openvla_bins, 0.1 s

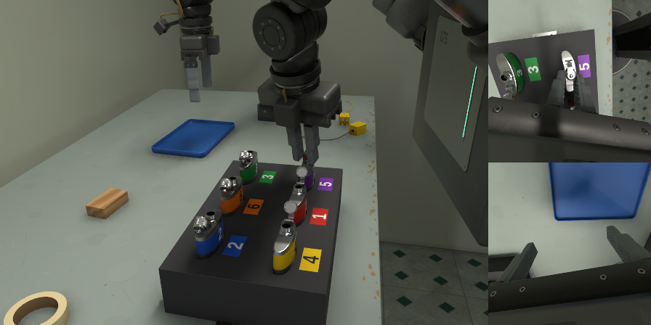R -95 -164 943, 4 91 42, 13 -42 90, 110. L 96 -14 667, 18 78 59, 82 22 -54, 15. Camera 396, -4 -91 -42

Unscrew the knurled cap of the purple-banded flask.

128 128 128 128 128 128 255 130 128 127 125 87 110 23
